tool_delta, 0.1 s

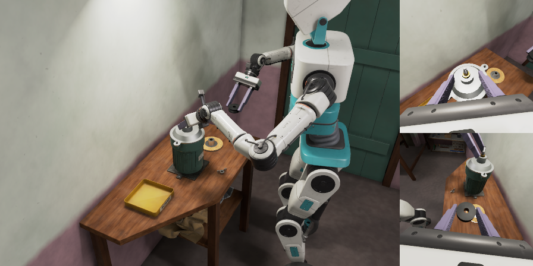R 156 1039 1680, -46 68 -57, -77 0 64, 58. L -59 994 1470, -37 67 64, 86 -1 51, 74. Base. Camera 1252, -1 58 82, 100 1 0

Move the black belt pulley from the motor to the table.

R457499530497499502490 L495499522501501500500 B500500500
